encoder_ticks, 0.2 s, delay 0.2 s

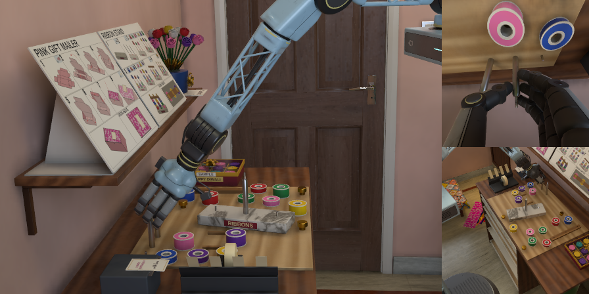R joints -33 82 -28 75 -30 0 -6, 937 154 105, 56 -18 -81, 33 94 2, 11, tips 0 -17 175, 30 12 177, 0 18 178, -30 12 177. Torso joints 860. Camera 799 1703 680, -3 -97 -25, -100 5 -4
1671,2977,1729,2901,1711,2050,1979,11,0,-17,175,30,12,177,0,18,178,-30,12,177,860

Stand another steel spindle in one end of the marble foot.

1670,2966,1729,2912,1709,2049,1977,0,0,-5,170,30,6,175,0,7,174,-30,6,175,860
